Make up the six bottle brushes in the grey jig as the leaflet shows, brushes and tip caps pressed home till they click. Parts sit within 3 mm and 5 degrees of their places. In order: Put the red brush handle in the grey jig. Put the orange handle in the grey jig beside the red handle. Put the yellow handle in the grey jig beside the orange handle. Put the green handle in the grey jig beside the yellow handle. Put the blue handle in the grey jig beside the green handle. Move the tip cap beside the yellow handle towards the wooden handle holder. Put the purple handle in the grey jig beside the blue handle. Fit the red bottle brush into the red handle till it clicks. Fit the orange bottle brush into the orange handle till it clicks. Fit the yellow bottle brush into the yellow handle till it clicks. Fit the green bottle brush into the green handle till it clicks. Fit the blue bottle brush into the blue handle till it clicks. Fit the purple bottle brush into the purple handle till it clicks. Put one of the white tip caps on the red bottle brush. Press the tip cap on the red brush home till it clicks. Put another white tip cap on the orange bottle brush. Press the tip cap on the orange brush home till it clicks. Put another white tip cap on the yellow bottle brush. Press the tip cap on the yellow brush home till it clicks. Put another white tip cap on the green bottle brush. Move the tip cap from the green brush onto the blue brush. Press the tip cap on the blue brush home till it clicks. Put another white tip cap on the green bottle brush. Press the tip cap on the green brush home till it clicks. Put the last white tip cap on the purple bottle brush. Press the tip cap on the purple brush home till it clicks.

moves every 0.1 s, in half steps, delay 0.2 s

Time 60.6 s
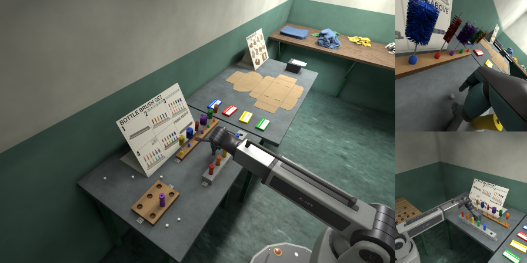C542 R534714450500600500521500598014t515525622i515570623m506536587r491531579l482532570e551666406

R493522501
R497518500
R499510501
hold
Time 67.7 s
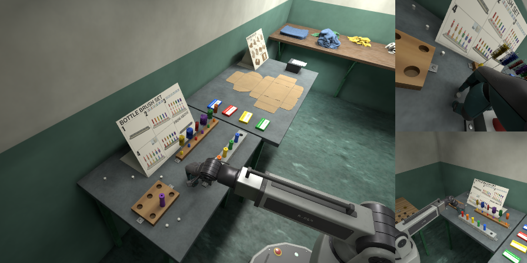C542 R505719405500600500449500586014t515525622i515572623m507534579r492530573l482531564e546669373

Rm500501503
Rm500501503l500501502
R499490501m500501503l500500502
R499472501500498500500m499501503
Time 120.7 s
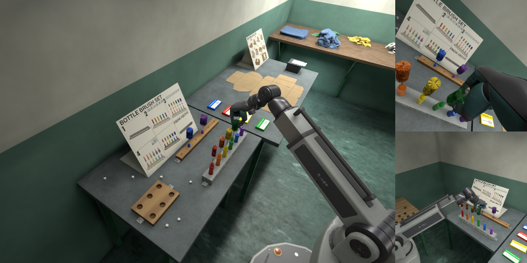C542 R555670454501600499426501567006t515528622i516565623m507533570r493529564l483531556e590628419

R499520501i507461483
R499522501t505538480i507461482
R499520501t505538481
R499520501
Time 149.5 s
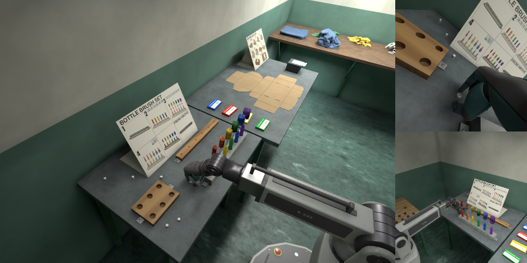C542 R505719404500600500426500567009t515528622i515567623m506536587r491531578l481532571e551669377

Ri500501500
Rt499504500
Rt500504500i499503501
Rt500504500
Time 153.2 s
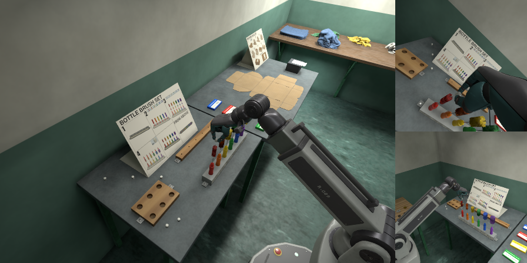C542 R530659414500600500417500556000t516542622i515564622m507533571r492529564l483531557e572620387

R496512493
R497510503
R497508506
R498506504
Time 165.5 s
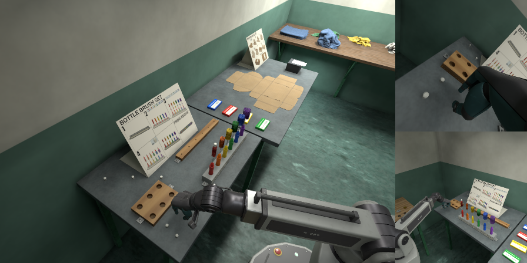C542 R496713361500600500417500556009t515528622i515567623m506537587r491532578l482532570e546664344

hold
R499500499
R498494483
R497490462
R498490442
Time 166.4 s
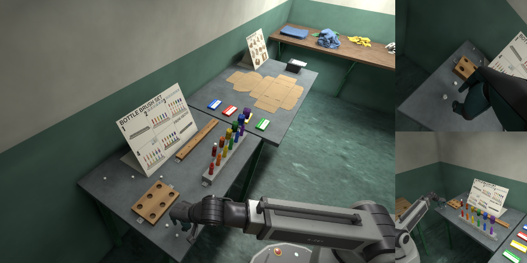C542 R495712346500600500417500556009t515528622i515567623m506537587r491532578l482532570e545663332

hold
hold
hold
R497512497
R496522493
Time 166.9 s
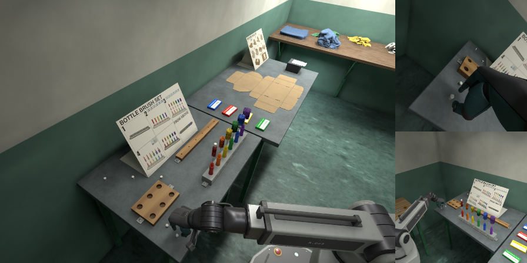C542 R495713344500600500417500556009t515528622i515567623m506537587r491532578l482532570e545664331

R496524496
R496520498
R497516500500500500500
R501510501
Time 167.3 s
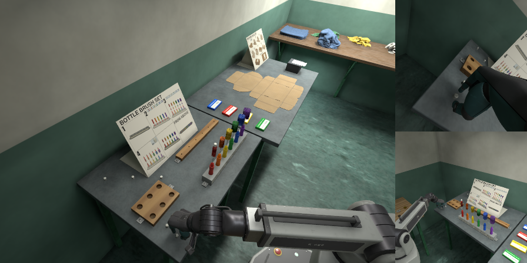C542 R494718343500600500417500556009t515528622i515567623m506537587r491532578l482532570e544668330

R500504503
hold
hold
hold
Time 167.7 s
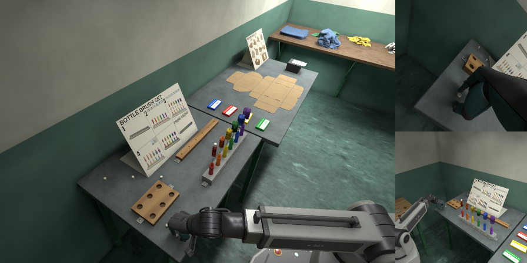C542 R494720343500600500417500556009t515528622i515567623m506537587r491532578l482532570e544669330

R501498501
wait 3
Rt500503500i500496499
Rt500505500i501494499
Ri501496500
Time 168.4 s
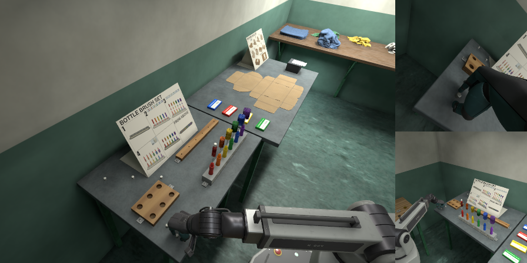C542 R494719343500600500417500556008t515529622i515566623m506537587r491532578l482532570e544669330

Rt500504500i500501500
Rt500504500
Rt500504500i500498500
Rt500504500i501496499
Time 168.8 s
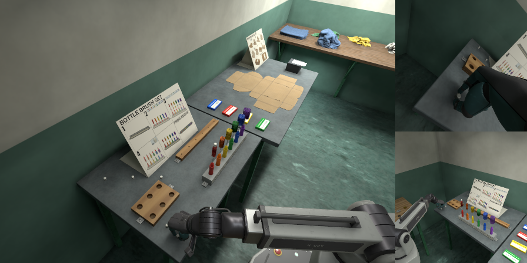C542 R494719343500600500417500556001t515534622i516564623m506537587r491532578l482532570e544669330

Rt500504500i501495499
Rt500502500i500499500
Rt500504498i500498500m500499499r500499499l501500500
Rt501508496i501493498m500498496r500499496l501500497
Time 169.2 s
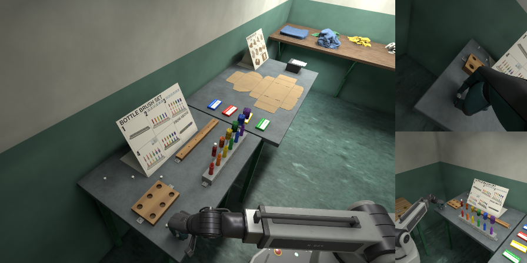C542 R494719343500600500417500556000t515537622i516562622m506537587r491532578l482532570e544669330

Rt501508496i501490498l502499496
R500488503t501508497i501490498m500498496r500499496
R500468503m501498496r500499496l502500496
R504446513m501498496r500499496l501499496
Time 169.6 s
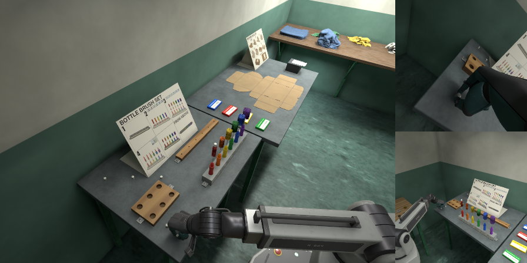C542 R494718343500600500417500556000t515538621i516561622m506535583r492531575l483531567e544668330

R512426530t501509497m501499496r500499496
R521418549i501493498m500499496r500499496l501499496
R529422563m500499496r500499496l501500496
R532428572m500499496r500499496
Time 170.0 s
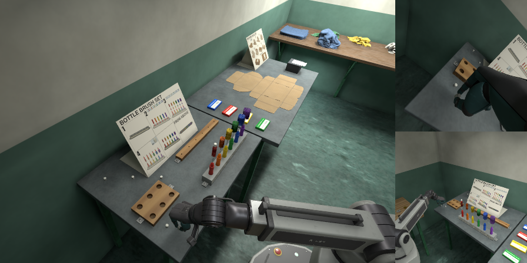C542 R497703349500600500417500556000t515537622i516559622m507533579r492529571l483530562e547656335

R534432577m500499496r500499496
R536438579m500499496r500500496l500501498
R537440580
R537438583m500500497r500500496
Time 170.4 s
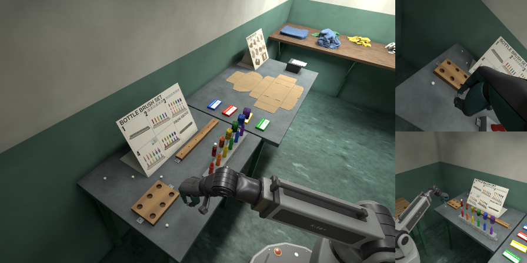C542 R505688365500600500417500555000t515537622i516560622m507532574r492528567l484530558e554644348

R537438583
R538440582
R540442583m500501498r500501498
R540444583
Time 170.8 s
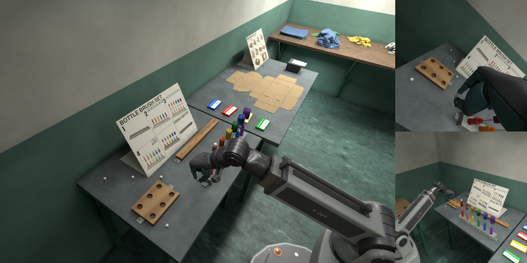C542 R513674383500600500417500555000t515537622i516560622m507532571r492528565l483531557e560633362

R540446583
R544448585
R544452585
R548460586
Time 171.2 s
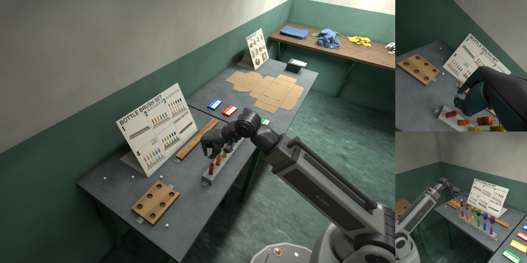C542 R523661401500600500417500555000t515537622i516560622m507533570r492529564l483531557e567623377

R551468589
R550482585
R544500574
R532516555
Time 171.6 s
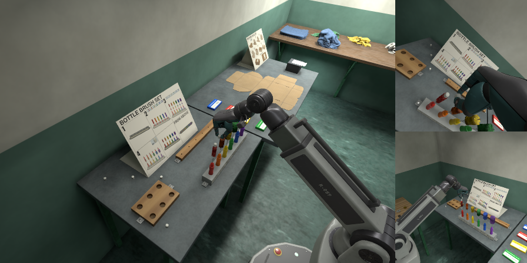C542 R534654420500600500417500555000t515537622i516560622m507533570r492529564l483531557e576616393

R516526529
R505524511
hold
R499502501
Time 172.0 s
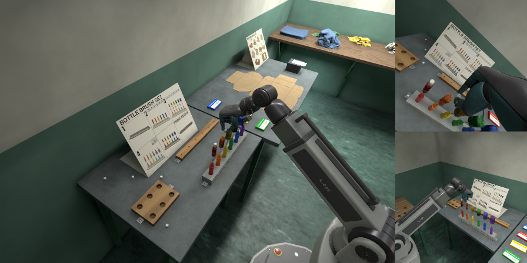C542 R539659427500600500417500555000t515537622i516560622m507533570r492529564l483531557e580620399

hold
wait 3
R499502501
hold
R499500501
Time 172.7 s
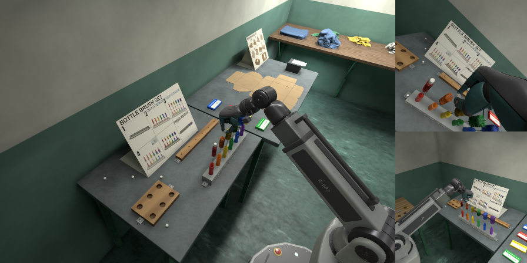C542 R539659427500600500417500556000t515537622i516560622m507533570r492529564l483531557e579620399

hold
hold
R495508494
R490516490
R492514494
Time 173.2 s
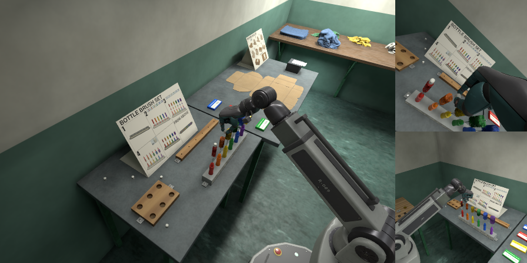C542 R538659427500600500417500556000t515537622i516560622m507533570r492529564l483531557e579621398

R494510503
R497508506
R498506507t502510496
R498504504
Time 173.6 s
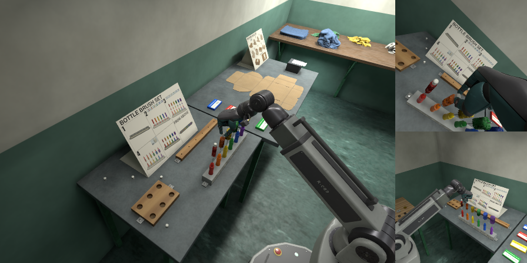C542 R537662426500600500417500556000t515537622i516560622m507533570r492529564l483531557e578623398

hold
hold
hold
hold
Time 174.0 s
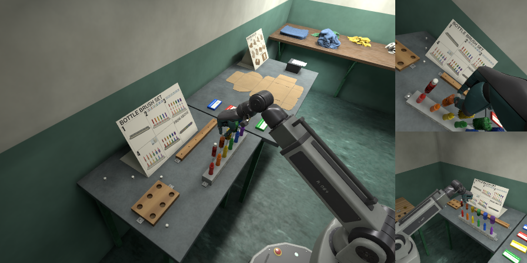C542 R537662427500600500417500556000t516538621i516560622m507533570r492529564l483531557e578623398

R500502500
R500504500
hold
R500504503
R500506503
hold
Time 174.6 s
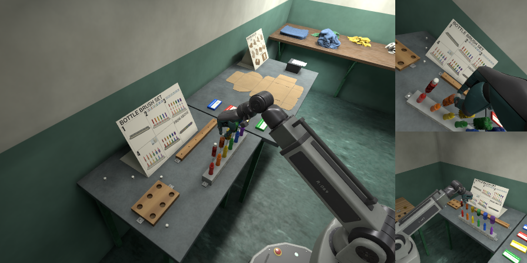C542 R537663426500600500417500556000t516538621i516560622m507533570r492529564l483531557e578624398

R499502501
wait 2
Rt501507498i501494499
Rt500502499i500498499r500500499
Rt500499500i500501500r500500501l501500500
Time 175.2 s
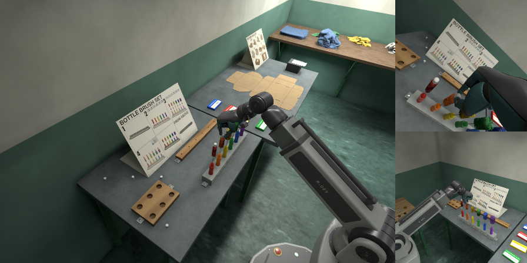C542 R537664426500600500417500556000t515538621i516560622m507533570r492529564l483531557e578624398

Rr499500500l499500500
Ri500501500r500500499l499500500
Rt500499500i500501500r500500499l500500501
Rt500497500i499503501l501500500
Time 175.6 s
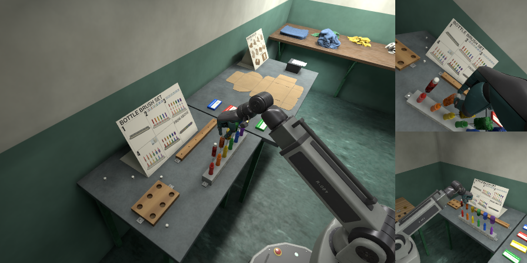C542 R537664426500600500417500556000t515536622i516561622m507533570r492529565l482531557e578624398

Rt500492500i499507501m500500504r500500503l501500504
Rt500493500i499505501m500501505r499501506l500500504
Rm499502511l500500509
Rm500501506l500500505
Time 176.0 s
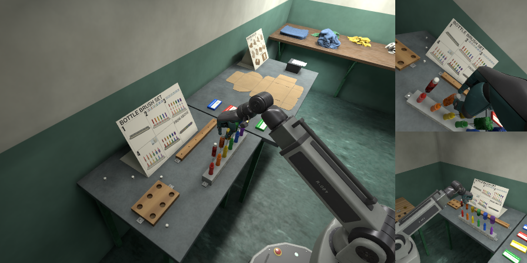C542 R537664426500600500417500556005t515530622i515566623m507533573r492529567l483531559e578624398

Rm500500508r500501503l500501508
R500496500m500501506r500501503
R500484500m499502507r500501503l500501506
R500474503r500501503l500501502
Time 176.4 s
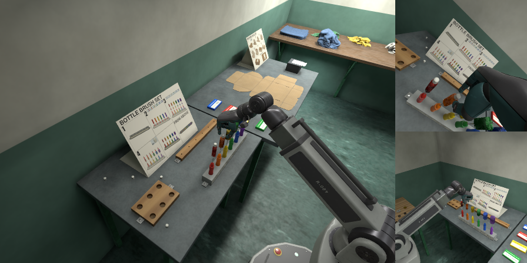C542 R537663426500600500417500556007t515528622i515567623m507534582r492531574l482531567e578624398

R500476506l500501502
R500486508m500501501r500500502l500501502
R501494507
hold
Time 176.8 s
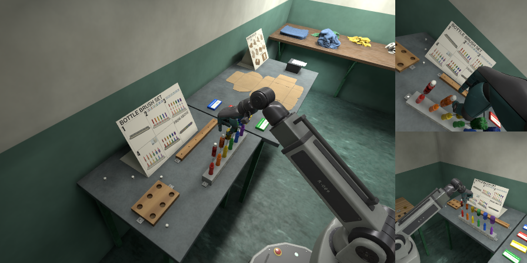C542 R537659427500600500417500556008t515528622i515567623m506536587r492532577l482532569e578620399

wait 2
Rt500504501i502497500
Ri502495500
Rt500505500
Rt501506499i502495499
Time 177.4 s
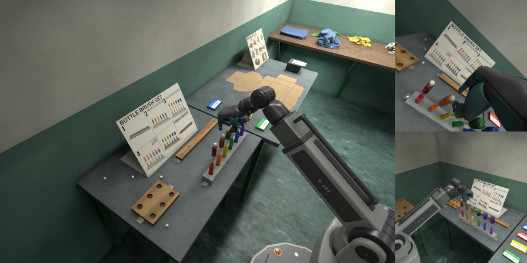C542 R538658427500600500417500556007t515529622i516566623m506536587r492532578l482532570e578620399

Rt501507499i501495499
Ri501496499
Rt501506500i501498500
Rt501505500i501498500
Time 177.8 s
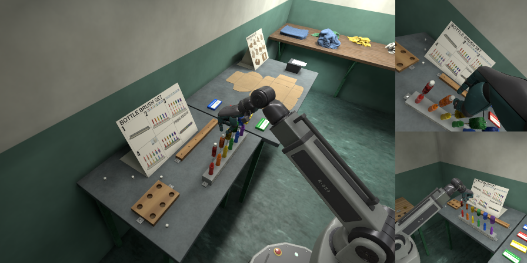C542 R538658427500600500417500556000t516536622i518559622m506536587r492532578l482532570e578620399

Ri501498500
Ri501496499
hold
hold
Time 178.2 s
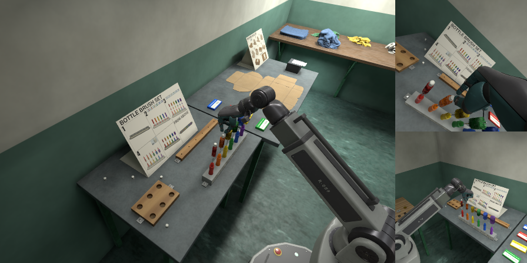C542 R538658427500600500417500556000t517541622i519557621m506537587r492532578l482532570e578620399

R500502500i501499500
R501506499
R500524500
R500538503
R500530503
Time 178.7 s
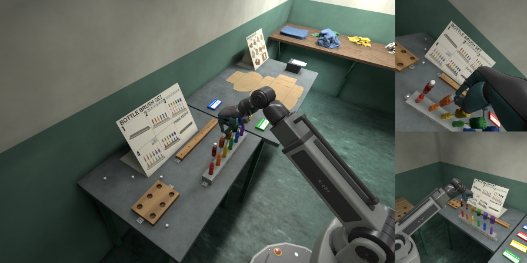C542 R538660427500600500417500556000t517541622i521554621m506537587r492532578l482532570e579622398

Ri501501500
R499516501i500501500
hold
hold
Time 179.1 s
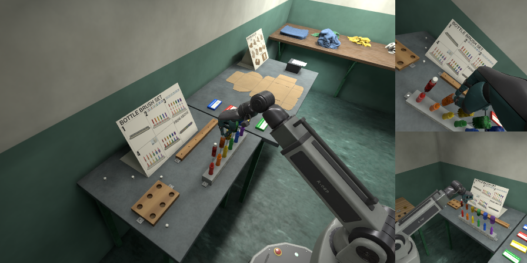C542 R538663427499600500417499556000t517540622i521553621m506537587r492532578l482532570e579624398

hold
R500502503t500502499
R500488503t500501500
R497472500500498500500t500499500
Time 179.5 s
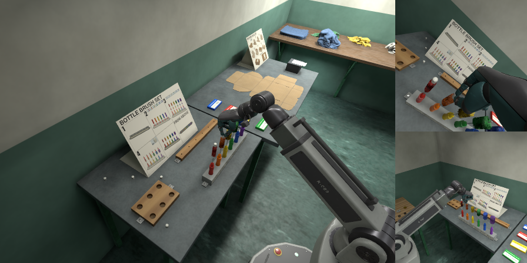C542 R538663427499600500417499556000t517540622i521554620m506537587r492532578l482532570e579623398

R495460491500496500500t499496500i499502500
R480468472500492500500t499492500i498508502
R463486449500488500500t499490500i498512502
R450510432499482499500t499491500i497511502
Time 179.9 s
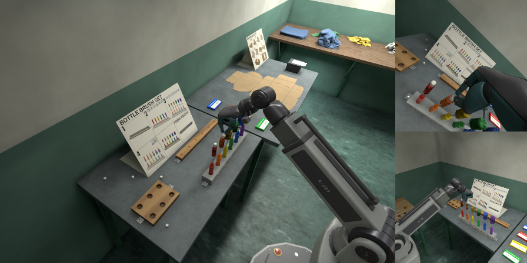C542 R537656425500600500416499554000t516538622i520555621m506536587r492532578l482532570e577618397

R446528425499480499500i497506501
R443538422500478500500i497502500
R444542420499476501500
R444544423499474501500
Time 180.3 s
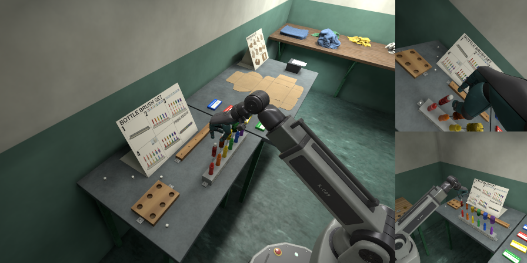C542 R526659410501600501409500542008t515529622i517567623m506536587r492532578l482532570e569621386

R443544425499474501500
R442546423499474501500
R443546425499472501500
R441544426499472501500
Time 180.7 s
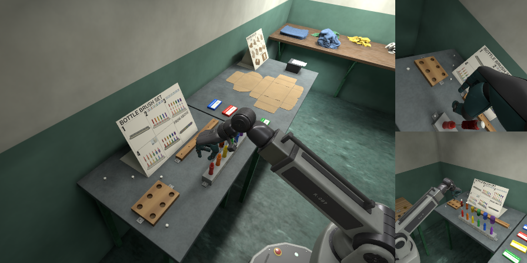C542 R513669392501600501403500523009t515528622i515567623m506536587r492532578l482532570e560629376

R441544426499472501500
R439546426499472501500
R439548429497474500500
R441554434499476501500
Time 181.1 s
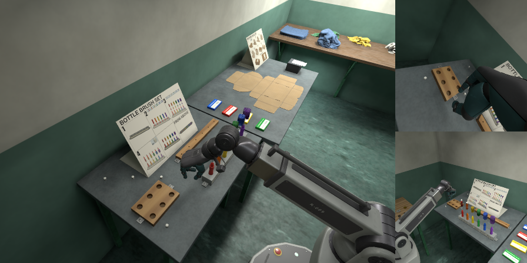C542 R500679375501600501400501502009t515528622i515567623m506536587r492532578l482532570e548637367

R447564440499476501500
R455576449499476501500
R464586459497478503500
R477584475499482501500
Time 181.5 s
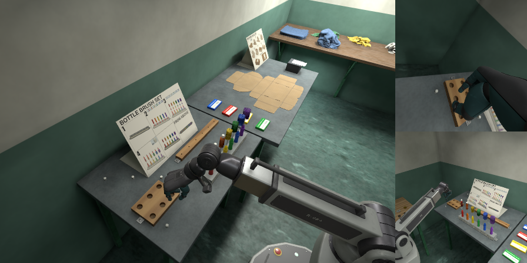C542 R488692360501600501401501483009t515528622i515567623m506536587r492532578l482532570e537649361

R486574488499488501500
R494556497499492501500
R499538501499494501500
R500518503
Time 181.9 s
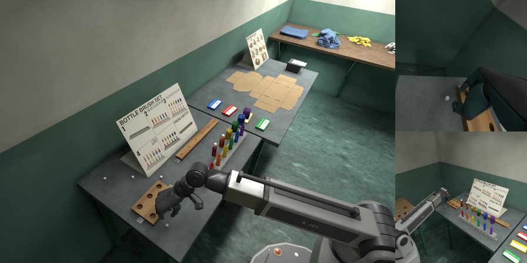C542 R483710355500600500404500471009t515528622i515567623m506536587r492532578l482532570e533662360

R500506503
hold
R501500501
hold
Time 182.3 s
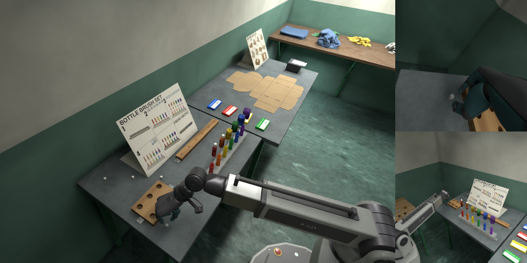C542 R483714355500600500405500469009t515528622i515567623m506536587r492532578l482532570e532665360

hold
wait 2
R501500504
hold
hold
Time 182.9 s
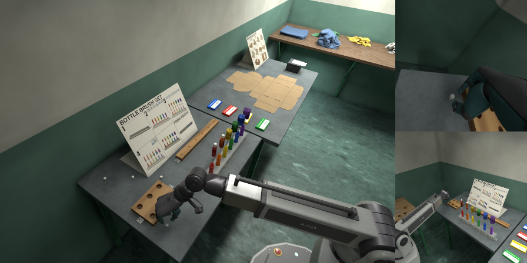C542 R483714355500600500405500469009t515528622i515567623m506536587r492532578l482532570e533665360

hold
R502508496
R503518492
R502522493
R500520497
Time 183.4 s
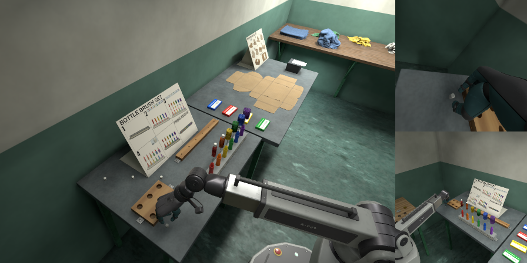C542 R483715354500600500405500469009t515528622i515567623m506536587r492532578l482532570e533666359

R500516500
R501510501
hold
hold
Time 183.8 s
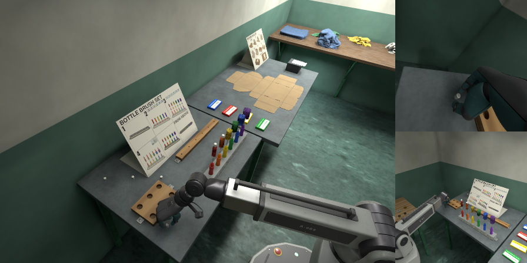C542 R484719353500600500405500469009t515528622i515567623m506536587r492532578l482532570e533669359

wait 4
Rt500504500i500499500
Rt500506500i500497500
hold
Rt500505500i500497500
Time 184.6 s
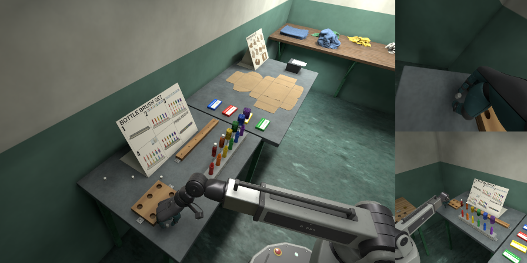C542 R484719353500600500405500469005t515531622i515566623m506536587r492532578l482532570e533669359

Rt500504500i501496499
Rt500504500i501495499
Rt500504500
Rt500500499i499506501
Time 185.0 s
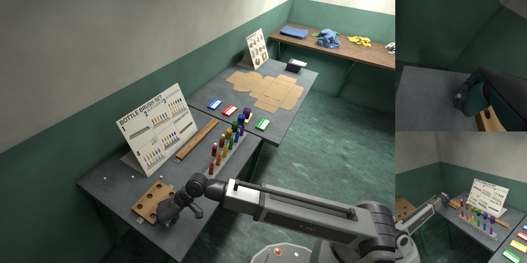C542 R484719353500600500405500469000t515536622i516561622m506536587r492532578l482532570e533669359

Rt500504498i499502500m500499499r500499499l501500499
Rt501508496i501496499m500498496r500499496l501499496
R500488503t501509497i501492499l502499496
R500470503500502500500m500498496r500499496l502499496
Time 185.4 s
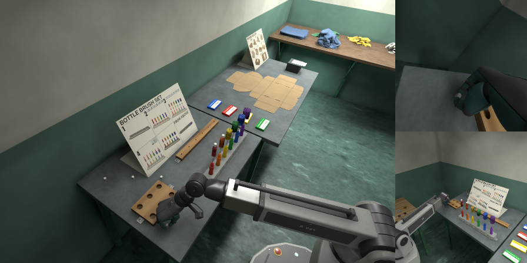C542 R484719353500600500405500469000t516539621i516563622m506536586r492531577l482532569e533669359

R507448510500506500500m501498496r500499496l502500496
R519428520500510500500t500508498i501492498m501498496r500499496l501499496
R533420532500512500500t500509497i501492498m501498496r500499496l501499496
R547422544500514500500m500499496r500499496l500499496
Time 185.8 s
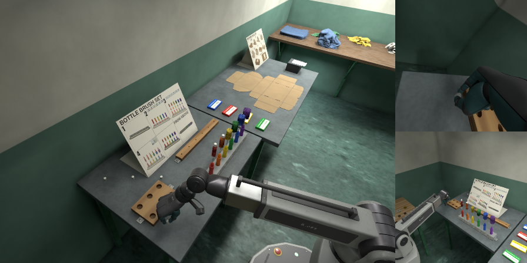C542 R486708355500600500404500474000t516540621i516562622m507534582r492530572l484531563e536660359

R556430551499518499500t500510497m500499496r500499496
R560436558499520499500m500499496r500499496l500500498
R562442560501520499500m500499496r500499496l501501498
R563444561501520499500
